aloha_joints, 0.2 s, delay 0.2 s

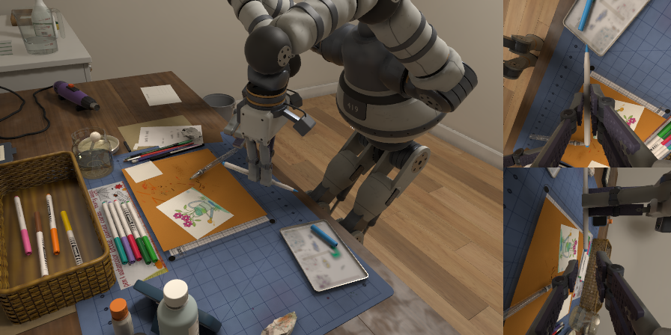R joints 145 12 65 116 31 56 18, 509 93 126, 78 46 -41, 36 20 91, 26. L joints 161 -13 -22 66 27 -78 -76, 521 208 109, -7 -4 -100, 87 49 -9, 9. Torso joints 339. Camera 844 672 497, -45 -70 -56, -86 51 6
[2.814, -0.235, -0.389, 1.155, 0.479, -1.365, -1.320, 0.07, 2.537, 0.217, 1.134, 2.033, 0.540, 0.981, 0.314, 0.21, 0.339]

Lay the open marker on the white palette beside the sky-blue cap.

[2.890, -0.108, -0.441, 1.416, 0.408, -1.131, -1.598, 0.05, 2.622, 0.291, 1.164, 2.210, 0.595, 1.057, 0.340, 0.21, 0.339]
